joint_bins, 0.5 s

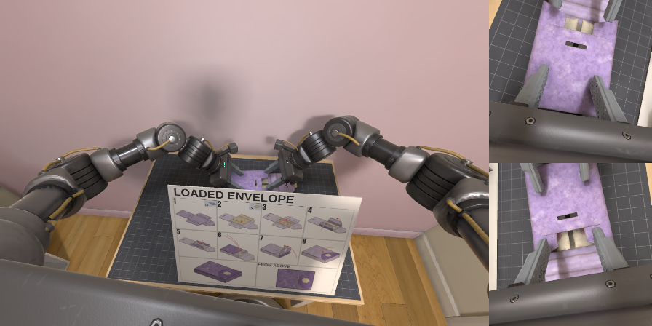R joints 63 18 -78 72 -61 6 -145, 536 -13 48, -12 61 -78, 98 19 0, 57. L joints 48 31 -62 92 -59 -12 -131, 519 84 38, 11 -62 -78, -98 -18 0, 56. Torso joints 784. Base. Camera 122 11 672, 60 9 -80, 15 -99 0

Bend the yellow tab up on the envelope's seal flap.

125 136 132 127 131 141 120 15 128 128 128 128 128 128 128 130 128 128 128 128
